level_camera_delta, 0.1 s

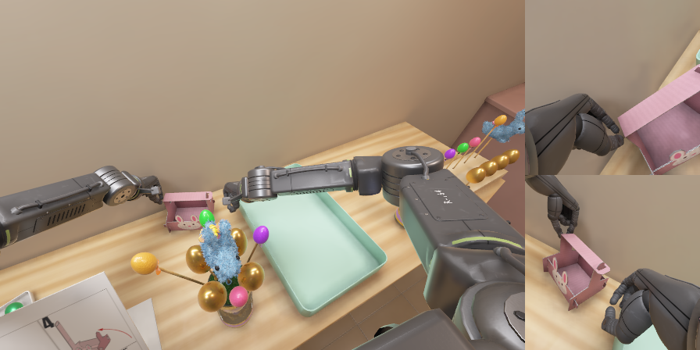R -101 565 417, -28 95 -13, -43 0 90, 0, tips 15 31 91, 16 48 92, 5 36 62, -9 33 56, -18 33 50. L -310 560 443, 12 99 1, 12 0 -99, 0, tips 13 -31 104, 13 -48 105, 5 -37 63, -8 -33 55, -18 -33 50. Base. Head -21 46. Camera 669, 0 72 70, 100 0 0

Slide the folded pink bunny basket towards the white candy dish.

R475508516497523510501t500500500i500500500m500500500r501500500l500500500 L500500500500500500500t500501500i500500500m500499500r500500500l500500500 B500500500
